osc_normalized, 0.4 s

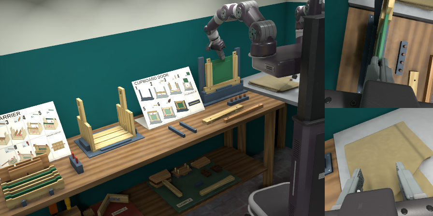R 529 -283 150, 84 0 -54, 0 -100 0, 62. L 626 116 289, 10 -40 -91, -97 -26 1, 5. Base. Camera -1279 1090 832, 89 -25 -38, -30 -95 -9

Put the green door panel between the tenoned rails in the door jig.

[-0.002, 0.000, 0.002, 0.000, 0.000, 0.000, -0.33, 0.003, -0.003, -0.027, 0.000, 0.000, 0.000, 0.99, 0.000, 0.000, 0.000]
